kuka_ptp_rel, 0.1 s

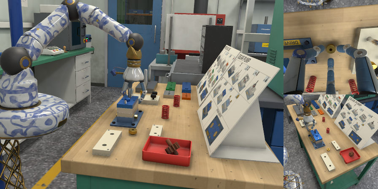R joints 102 -50 114 103 51 64 -71, 447 243 888, -1 0 -100, 44 90 -1, 36, tips 0 -26 147, 22 13 146, -23 13 146. Torso joints 496. Base. Camera 811 -840 1210, -28 93 -25, 96 29 4

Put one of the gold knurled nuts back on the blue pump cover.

PTP_REL {A1 0.32, A2 -0.48, A3 0.63, A4 0.22, A5 0.57, A6 -0.66, A7 -0.35}
GRIP(38.1)
